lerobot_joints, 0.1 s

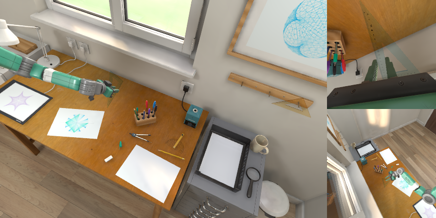R joints 64 -34 -73 102 14 -77 109, 326 402 944, 16 73 -67, -95 28 8, 22. Torso joints 428. Base. Camera 861 -249 1826, -19 58 -79, 91 41 8
{"j1.pos": 64.0, "j2.pos": -33.8, "j3.pos": -73.5, "j4.pos": 101.7, "j5.pos": 14.2, "j6.pos": -77.2, "j7.pos": 109.4, "grip.pos": 20, "t1.pos": 428.4, "forward.pos": 0.0, "left.pos": 0.0, "turn_left.pos": 0.0}

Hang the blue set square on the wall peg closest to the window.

{"j1.pos": 75.7, "j2.pos": -32.0, "j3.pos": -82.4, "j4.pos": 95.2, "j5.pos": 30.7, "j6.pos": -75.0, "j7.pos": 96.4, "grip.pos": 17, "t1.pos": 428.4, "forward.pos": -0.2, "left.pos": 0.0, "turn_left.pos": 0.0}
